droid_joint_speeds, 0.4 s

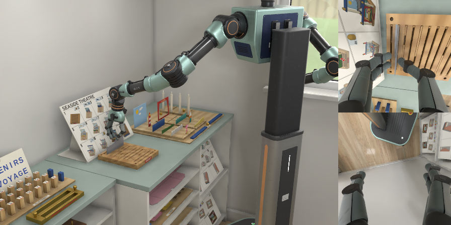R joints -58 6 126 4 -67 -16, 94 -254 70, 0 0 -100, 94 34 0, 126, tips 0 -75 146, 12 74 147, -12 74 147. L joints 0 52 56 57 -63 0, 373 668 97, 11 7 -99, -88 -46 -13, 13, tips 0 16 145, 12 -14 147, -12 -15 147. Torso joints 917. Base. Camera -1395 1496 882, 79 -52 -32, -54 -84 0

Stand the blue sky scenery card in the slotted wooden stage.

[0.00, 0.01, 0.00, 0.00, 0.00, 0.00, 0.00, 0.000, 0.000, 0.000, 0.000, 0.000, 0.000, 0.000, 0.000, 0.000, 0.02, -0.01, 0.42, -0.17, -0.27, 0.40, 0.90, 0.000, 0.000, 0.000, 0.000, 0.000, 0.000, 0.000, 0.000, 0.000, 0.000, 0.000, 0.000, 0.000]
